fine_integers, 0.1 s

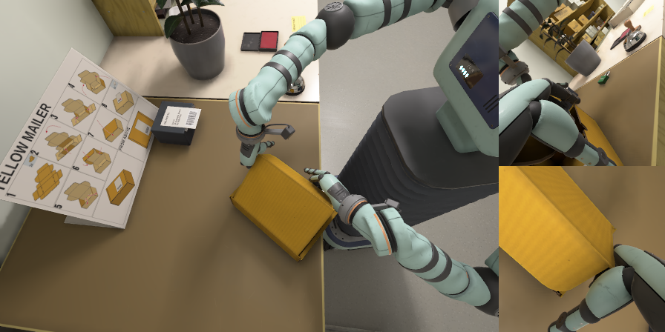R 541 17 103, -40 -31 -86, 66 56 -50, 47, tips 13 -7 104, 13 69 107, 6 37 63. L 411 112 91, 21 -37 -91, -45 79 -42, 60, tips 13 11 103, 13 -87 104, 6 -37 63. Base. Camera 568 319 680, 1 -44 -90, -99 12 -7
54110,1669,10318,-11867,-25608,6788,4688,1307,-683,10433,1327,6873,10673,553,3657,6262,41108,11202,9095,-7548,28637,-6383,5986,1286,1054,10325,1291,-8731,10442,565,-3653,6285,0,0,0

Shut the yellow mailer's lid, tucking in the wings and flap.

54206,1092,10053,-11892,-25549,7292,5533,1335,-685,10433,730,8479,10365,552,3658,6255,40667,10780,9026,-7529,28677,-6391,6011,1261,1030,10345,1299,-8919,10343,605,-3712,6353,-2,6,2
